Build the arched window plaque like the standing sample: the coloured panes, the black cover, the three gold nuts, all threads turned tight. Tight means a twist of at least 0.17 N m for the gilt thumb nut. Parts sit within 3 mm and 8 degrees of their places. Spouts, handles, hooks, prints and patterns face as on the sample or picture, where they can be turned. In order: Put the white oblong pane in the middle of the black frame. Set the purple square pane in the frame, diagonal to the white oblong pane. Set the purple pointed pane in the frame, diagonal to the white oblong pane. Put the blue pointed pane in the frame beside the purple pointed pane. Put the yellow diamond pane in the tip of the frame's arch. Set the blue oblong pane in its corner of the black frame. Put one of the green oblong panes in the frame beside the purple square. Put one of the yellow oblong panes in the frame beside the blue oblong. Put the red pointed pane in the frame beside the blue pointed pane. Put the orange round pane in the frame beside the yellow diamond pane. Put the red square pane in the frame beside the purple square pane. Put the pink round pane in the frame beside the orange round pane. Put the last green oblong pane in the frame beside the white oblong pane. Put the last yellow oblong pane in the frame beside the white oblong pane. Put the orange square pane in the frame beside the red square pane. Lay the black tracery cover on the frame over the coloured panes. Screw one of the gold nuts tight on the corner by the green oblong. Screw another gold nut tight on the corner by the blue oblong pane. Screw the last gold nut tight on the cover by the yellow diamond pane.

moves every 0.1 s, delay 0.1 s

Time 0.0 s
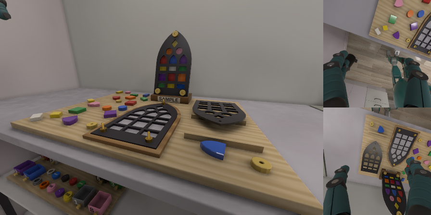C519 R533459325500600500400500504126t500425646i512574647m488574647e588415277 L410476316500600500600500495126t500575645i512426647m488426647e375433253

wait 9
R501501500 L500501500t500499500i500501500m500501500
R504505497 L500505501500502500500t500491500i500509500m500509500
R509512493 L500512503500505500500t500488500i500512500m500512500
R519523487 L500524506500510500500t500489500i500511500m500511500
R529533480 L501535508500514500500t500492500i500511500m500511500
R537541475 L501544510500518500500t500493500i500511500m500511500
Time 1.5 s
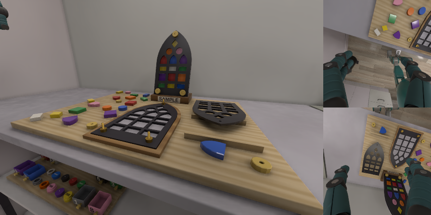C519 R539467321500600500400500504126t500425646i512574647m488574647e599418273 L410483318500600499599500485107t500563646i512439647m488439647e375435254

R540546472 L501549512500520500500t500494500i500511500m500511500
R541548471 L501551513501521500500t500494500i500511500m500511500
R542549470 L501551513501521500500t500494499i500511496m500511496e504506513
R542549470 L500548512501521500500t500493499i500511492m500511492e506505515
R541548470 L500544512501521499500t500492499i500513486m500513486
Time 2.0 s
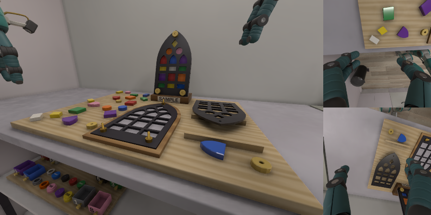C519 R563495305500600501400500504126t500425646i512574647m488574647e623430258 L410513325500600500584500446076t500552645i512458643m488458643e376439261

R538543473 L500537512500521499500t500491497i500512487m500512487
R534536476 L501529512500520500500t500491494i500510492m500510492
R524525483 L501522511501518500500t500491491i500503497m500503497
R515515489 L501518509501515500500t500487487i500502499m500502499
R507507495 L500514506501510500500t500489489
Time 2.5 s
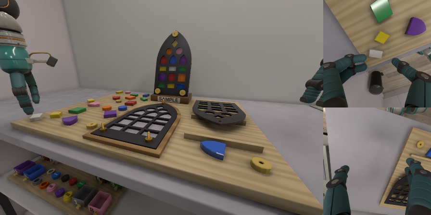C519 R578511294500600501400500504126t500425646i512574647m488574647e633440243 L411527331500600500562500421050t500539638i512471631m488471631e379444269

L500510503500505500500t500493499i500503499m500503499
L499504501500502500500t500496504i500508497m500508497
Lt500505503i500501500m500501500
L500500500t500501496i500498501m500498501
Lt500500495
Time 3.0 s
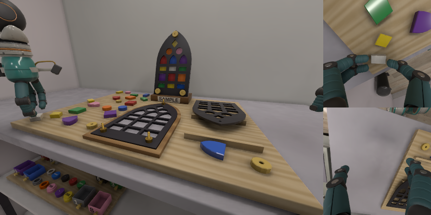C519 R580512293500600500400500504126t500425646i512574647m488574647e634440243 L411530332500600500556500417039t500531634i512475630m488475630e380445270

hold
L500501499t500498499
L500503499
L500506499
L500507500
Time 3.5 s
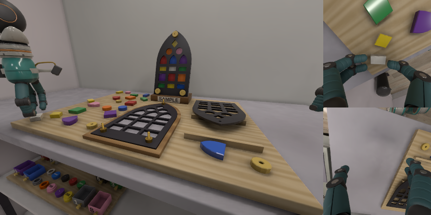C519 R579512293500600500400500504126t500425646i512574647m488574647e634440243 L411532332500600500556500417040t500529630i512472631m488472631e380445270

L500506500
L500505500
hold
hold
hold
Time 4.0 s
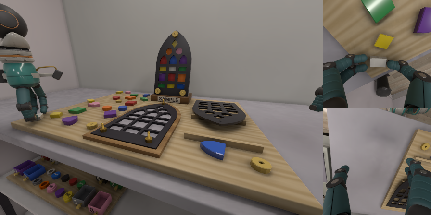C519 R579512293500600500400500504126t500425646i512574647m488574647e634440243 L411534332500600500556500417039t500529630i512472631m488472631e380446271

Lt500495500i500505500m500505500
hold
Li500505500m500505500
Lt500497500i500505500m500505500
Lt500503500i500505500m500505500
Lt500501499i500501499m500501499
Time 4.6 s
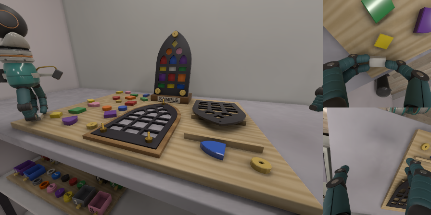C519 R579512293500600501400500504126t500425646i512574647m488574647e634440243 L411534332500600500556500417030t500526630i512479631m488479631e380446271

Lt500498498i500501498m500501498
Li500500499m500500499
L500500500t500496499i500503499m500503499
L500498500
L500495500
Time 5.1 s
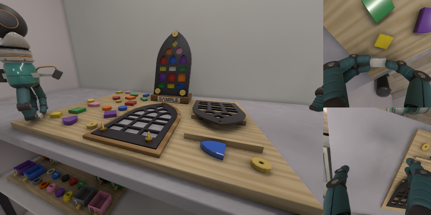C519 R579512293500600500400500504126t500425646i512574647m488574647e634440243 L411534332500600500556500417029t500525629i512479630m488479630e380446271

L500491500t500496499i500504499m500504499
L505485500500499500500t500495499e502492499
L514478500500497500500i500505499m500504499
L527479499499494500500t500494498m500505499
L542487498499491500500t500493497i500506498m500506498
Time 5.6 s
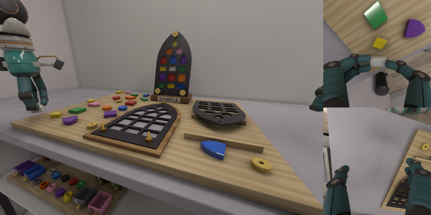C519 R579512293500600501400500504126t500425646i512574647m488574647e634440243 L417525332500600500560500420028t500525630i512479631m488480630e382442271

L553494498500488500500
L558498497500487500500t500491496i500507497m500507497e526491524
L560500497500486500500e530492526
L560500497500486500500e534492526
L560501496500486499500
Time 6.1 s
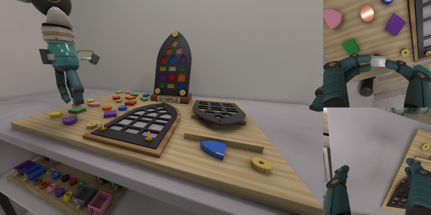C519 R579512293500600500400500504126t500425646i512574647m488574647e634440243 L447524331500600500577500437028t500525630i512480631m488480631e396438284

L560500497500486499500
L559500497499486500500
L560500497499486500500e546497521
L556502497500487499500e544498517
L548504497501489499500e540500513
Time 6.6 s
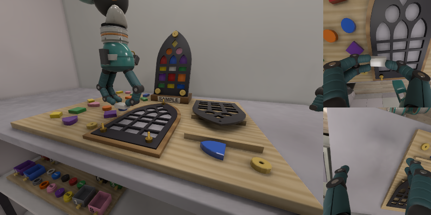C519 R579512293500600501400500504126t500425646i512574647m488574647e634440243 L479524330500600499591500458028t500525630i512480631m488480631e419437297

L535509498500492500500
L521513499500495500500
L509515499
L502512500
L500507500
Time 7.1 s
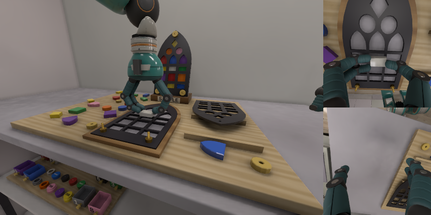C519 R579512293500600500400500504126t500425646i512574647m488574647e634440243 L490530329500600500594500466028t500525630i512480631m488480631e430440300

hold
hold
hold
L498500502500500499500
L497500503
L498501502
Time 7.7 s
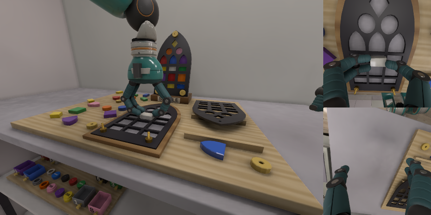C519 R579512293500600500400500504126t500425646i512574647m488574647e634440243 L489531330501600500594499466028t500525630i512480631m488480631e429441301

L499503500500501500500
L500504500
L500503500
hold
hold
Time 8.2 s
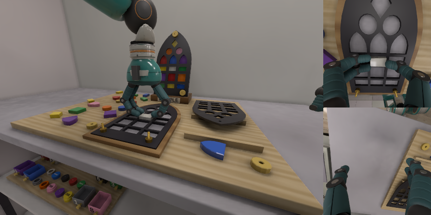C519 R579512293500600500400500504126t500425646i512574647m488574647e634440243 L489532330501600500594499465028t500525630i512480631m488480631e429442301

hold
L500501500t500495498i500504499m500504499
Lt500499500i500501500m500501500
Lt500502500i500498500m500498500
L500498500t500503500i500497500m500497500
L500494500t500505500i500495500m500495500
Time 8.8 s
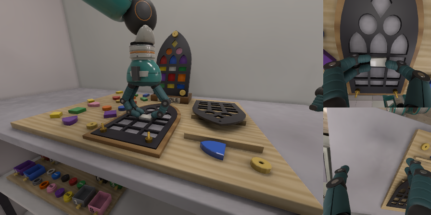C519 R579512293500600500400500504126t500425646i512574647m488574647e634440243 L489532330501600500594499465031t500526630i512478631m488479631e429442301

L500489500i500494500m500494500
L497484501500497500500t500502500
L492481503500494500500
L481485506500487500500t500499500
L469493510500479500500t500499500e479491491
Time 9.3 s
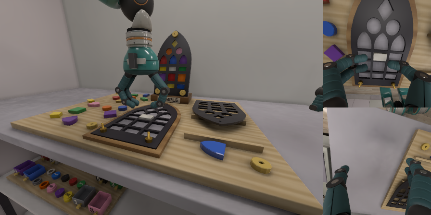C519 R579512293500600501400500504126t500425646i512574647m488574647e634440243 L483524332501600500598499479040t500530630i512473631m488473631e424438298

L459500514500472501500
L455504515500468501500t500500499
L457511514500470500500
L464516512500475500500
L476514508500484501500
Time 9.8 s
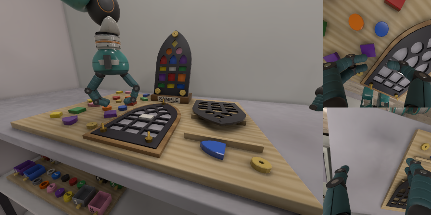C519 R579512293500600501400500504126t500425646i512574647m488574647e634440243 L463528338501600500596499527039t500529629i512472631m488473631e412438294

L488509504500492501500
L496504502500497500500
L499501501500499500500
hold
hold
L501504499
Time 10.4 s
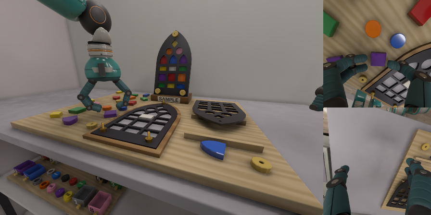C519 R579512293500600501400500504126t500425646i512574647m488574647e634440243 L460530339500600500594500535039t500529629i512472631m488473631e411439294

L502507499
L501508499
L500506500
L500504500
hold
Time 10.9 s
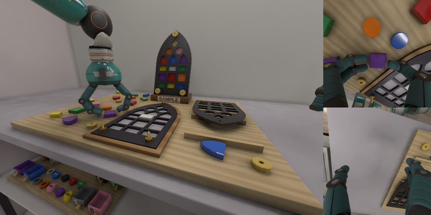C519 R579512293500600500400500504126t500425646i512574647m488574647e634440243 L460534339500600500594500535039t500529629i512472631m488473631e411441295

L500500500
hold
Lt500495500i500505500m500504500
Lm500505500
Lt500495500i500505500m500505500
Lt500497500i500505500m500505500
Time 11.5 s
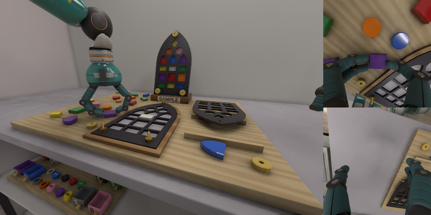C519 R579512293500600500400500504126t500425646i512574647m488574647e634440243 L460534339500600500594500535031t500525629i512477631m488477631e411441295

Lt500503500i500505500m500505500
Lt500501499i500502499m500501499
Lt500498499m500501499
L500499500t500497499
L500497500t500495499i500502499m500503499e502495499
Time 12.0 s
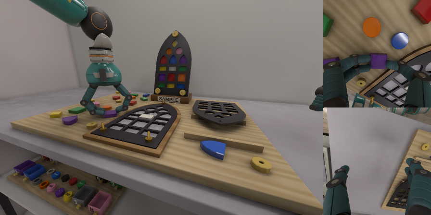C519 R579512293500600500400500504126t500425646i512574647m488574647e634440243 L460533339500600500594500535029t500525629i512479630m488479630e411441295

L500493500
L501488499500498500500i500504499m500504499
L505482495500492500500t500495499i500505499
L510478490500484500500t500495498m500505499
L518482483499472501500t500493497i500506498m500505498
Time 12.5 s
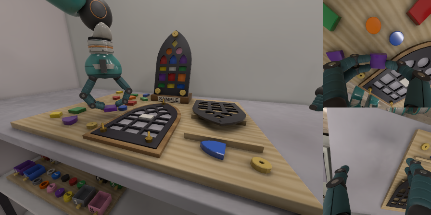C519 R579512293500600500400500504126t500425646i512574647m488574647e634440243 L463526337500600500589500546028t500525630i512479631m488479631e412435293

L524490477499462500500
L526497475500458500500t500492496i500507497m500506497e519482499
L524500476500460500500
L519503482499470500500t500491496i500508497m500507497
L511507489499481500500
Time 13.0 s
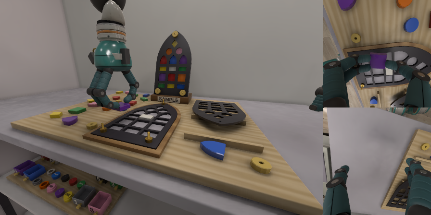C519 R579512293500600500400500504126t500425646i512574647m488574647e634440243 L475524325500600500541500591028t500525630i512480631m488479631e420428293

L505511495500491500500
L502515499
L500514500
L500510500
hold
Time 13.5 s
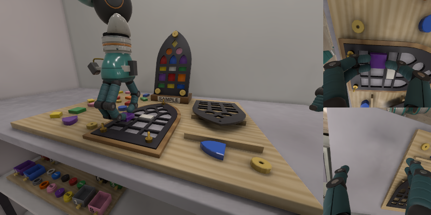C519 R579512293500600500400500504126t500425646i512574647m488574647e634440243 L476531324499600500533500594028t500525630i512480631m488480631e423430295

L500501500
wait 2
L500500500501500499500
L500501500502500499500
L500503500502500500500
L500504500
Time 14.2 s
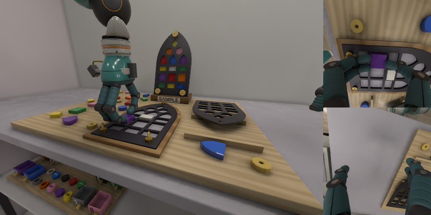C519 R579512293500600501400500504126t500425646i512574647m488574647e634440243 L476531324500600502533498594028t500525630i512480631m488480631e423430295

L500503501
L500501501
hold
hold
Lt500495498i500504499m500504499
L500501500t500501500i500501500m500501500
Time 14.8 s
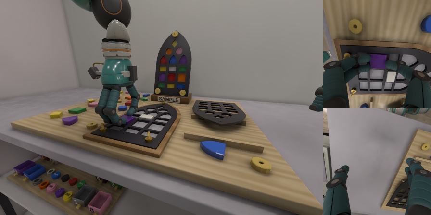C519 R579512293500600500400500504126t500425646i512574647m488574647e634440243 L476532324500600502533498594028t500525630i512480631m488480631e423430295

Lt500502500i500498500m500498500
L500499500t500503500i500497500m500497500
L500494500t500504500i500494500m500494500
L500489500i500493500m500494500
L500483500
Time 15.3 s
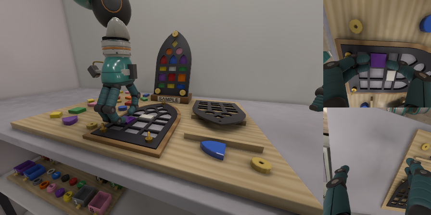C519 R579512293500600500400500504126t500425646i512574647m488574647e634440243 L476530324500600502533498594037t500529630i512475631m488475631e422429294

L499480500500499500500
L493485500500495500500t500500499i500499499e494489492
L484493501500489500500
L470498502499479500500
L457500503499470500500e466505488
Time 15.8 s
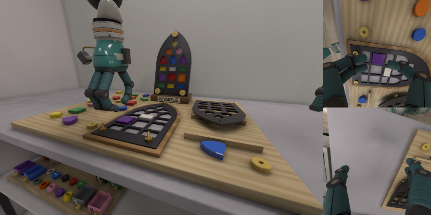C519 R579512293500600500400500504126t500425646i512574647m488574647e634440243 L467523324500600502510498599040t500529629i512472630m488473631e416425290

L448502504499464500500e454514485
L444506504499461500500e452520483
L448511504499464500500e460520484
L457516503499470500500
L473514502500480500500
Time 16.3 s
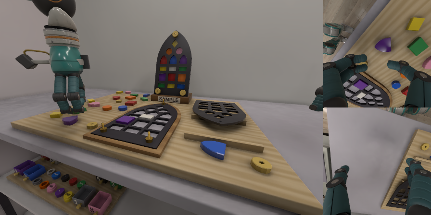C519 R579512293500600501400500504126t500425646i512574647m488574647e634440243 L441529326500600500450500586040t500529629i512472630m488473631e395434281

L486509501500490500500e492508497
L494504501e496505499
Le499502500
L500500500500500501500
hold
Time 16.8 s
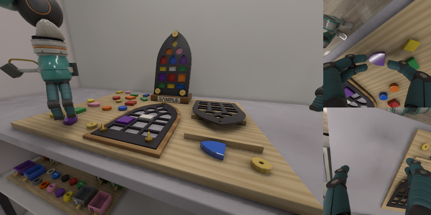C519 R579512293500600500400500504126t500425646i512574647m488574647e634440243 L438530326499600500445500584040t500529629i512472630m488473631e393436280

L501500500500500500500
hold
L501504500
L501508500
L501509500
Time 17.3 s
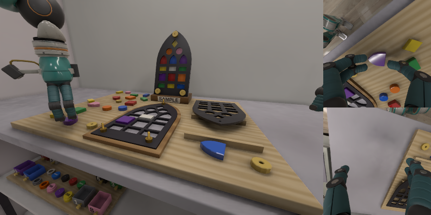C519 R579512293500600500400500504126t500425646i512574647m488574647e634440243 L439533326499600500445500584040t500529629i512472630m488473631e393436281

L501507500
L500504500
hold
hold
Lt500495500i500504500m500505499
Lt500494500i500505500
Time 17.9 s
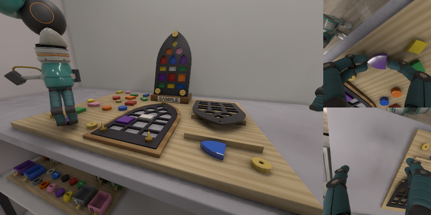C519 R579512293500600500400500504126t500425646i512574647m488574647e634440243 L439534326500600500445500584036t500527629i512474630m488475631e394437282

Lm500505500
Li500505500m500505500
Lt500503500i500500501m500505500
Lt500501500i500501500m500501500
Lt500497498i500503498m500502498
Li500504498m500502498
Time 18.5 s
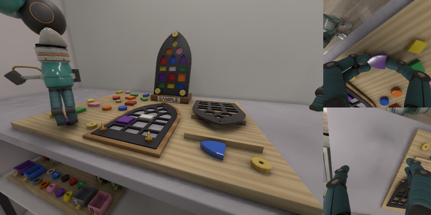C519 R579512293500600500400500504126t500425646i512574647m488574647e634440243 L439534326500600500445500584030t500525629i512477631m488479630e394437282

Lt500498499i500502499m500501499
L500499500
L500497500t500497499i500503499m500502499
L500492500t500495499i500506499m500504499
L501488500500502500500t500494498i500506498
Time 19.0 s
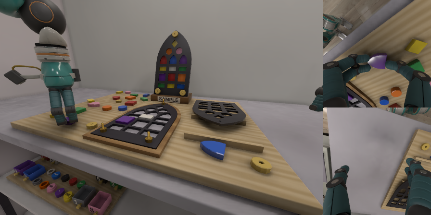C519 R579512293500600500400500504126t500425646i512574647m488574647e634440243 L439533326499600500445500584029t500525629i512477630m488479630e393436281

L504481501500507500500m500505499
L508477501500514500500t500493498i500506498
L514482502500525500500
L520491502500535500500t500493497m500505498
L523497503500541500500i500507497e514499511
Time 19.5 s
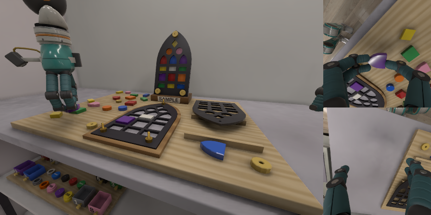C519 R579512293500600501400500504126t500425646i512574647m488574647e634440243 L445524327500600500478500598029t500525630i512477631m488480631e395434281

L524499503500544500500t500492496m500506498
L525500503500545500500i500508497
L524501503500544500500
L524500503500544500500
L524500503500545500500m500506497e518502512
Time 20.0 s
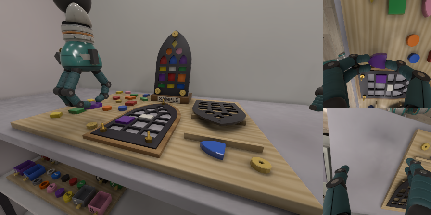C519 R579512293500600500400500504126t500425646i512574647m488574647e634440243 L456523328499600500550500587029t500525630i512478631m488480631e403436288

L525500503500545500500
L525500503500544500500
L524500502500544500500
L523500503500545499500
L524500503500545499500e517507510
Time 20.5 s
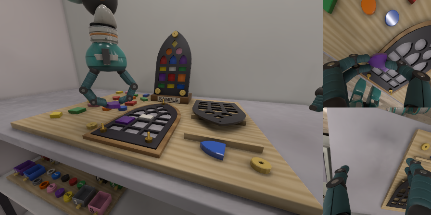C519 R579512293500600500400500504126t500425646i512574647m488574647e634440243 L471523330500600500599500512029t500525630i512478631m488480631e412439294

L524501503500545500500e520505510
L525500503500545500500e519505509
L524500503500544500500
L524500503500544500500
L524500503500544499500
